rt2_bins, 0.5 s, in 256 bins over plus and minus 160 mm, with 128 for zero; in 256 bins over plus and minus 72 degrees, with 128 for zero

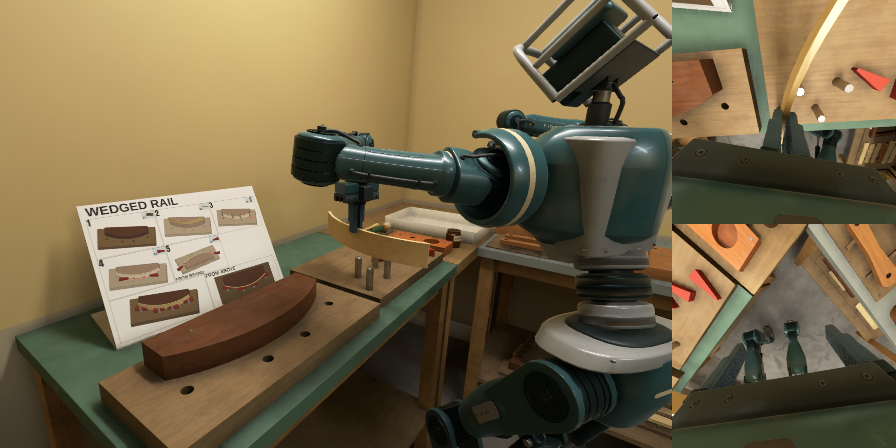R 391 -144 251, 0 0 -100, 0 -100 0, 110. L 354 353 181, -1 0 -100, 29 -96 0, 8. Base. Camera -487 716 437, 91 -33 -26, -34 -94 2

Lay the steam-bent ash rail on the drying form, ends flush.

0 128 128 128 128 128 128 0 59 184 122 129 128 197 255 128 128 128
